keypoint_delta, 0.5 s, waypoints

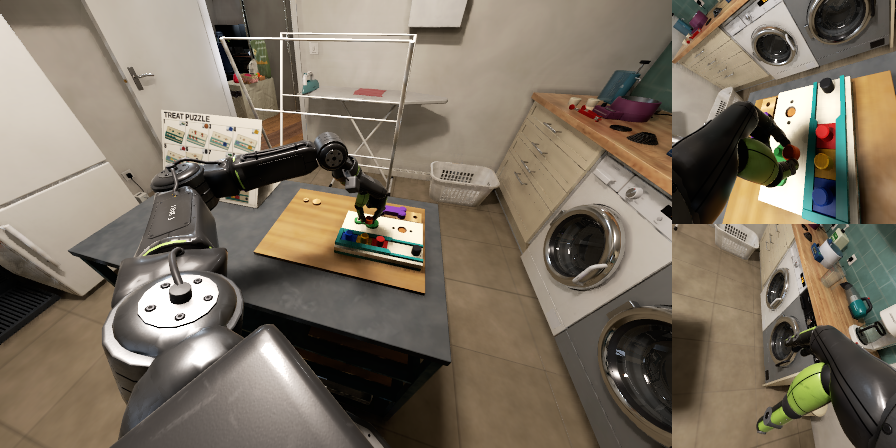R 474 162 -42, 0 100 0, 71 0 71, 96, tips 15 -12 123, 21 106 124, 4 106 125, -13 107 122, -28 104 102. L 92 401 474, 0 100 0, -96 0 -26, 8, tips 15 -30 125, 16 -62 126, 6 -44 65, -10 -41 57, -22 -41 52. Base. Head 45 42. Camera 507, 0 67 74, 100 0 0

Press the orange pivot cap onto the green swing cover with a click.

R500500500 L478528559508501503493501499t501488497i501512496m500500498r500498498l500499498 E500500
